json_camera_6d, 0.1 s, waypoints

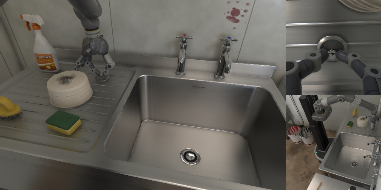R -196 -108 880, 3 77 63, -95 -17 26, 13, tips 0 -22 174, 30 117 163, 0 15 176, -30 117 163. Camera 734, -1 -81 -58
{"arm": {"position": [-0.196, -0.108, 0.880], "rotation": [-0.304, 0.611, -0.731, -0.952, -0.169, 0.255], "gripper": 0.013, "thumb": [0.000, -0.022, 0.174], "index": [0.030, 0.117, 0.163], "middle": [0.000, 0.015, 0.176], "ring": [-0.030, 0.117, 0.163]}}

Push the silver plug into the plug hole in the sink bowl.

{"arm": {"position": [-0.196, -0.110, 0.878], "rotation": [-0.290, 0.606, -0.741, -0.956, -0.157, 0.246], "gripper": 0.000, "thumb": [0.000, 0.002, 0.165], "index": [0.030, 0.103, 0.172], "middle": [0.000, -0.019, 0.157], "ring": [-0.030, 0.103, 0.172]}}
